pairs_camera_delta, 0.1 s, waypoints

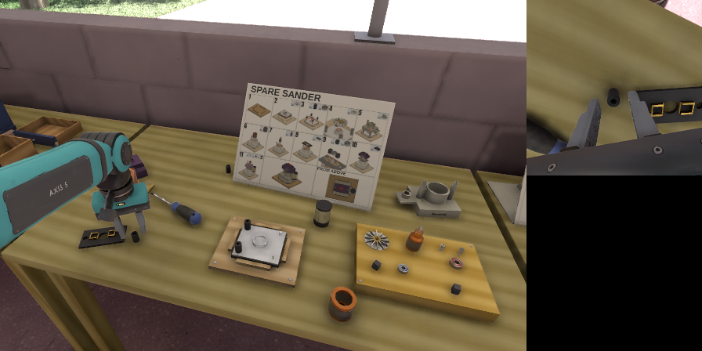R -319 134 743, -1 80 60, -94 21 -29, 36. Camera 1434, 1 -80 -60

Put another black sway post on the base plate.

position x=+0 y=+12 z=+9 rotation rx=+0.1 ry=-0.5 rz=-0.2
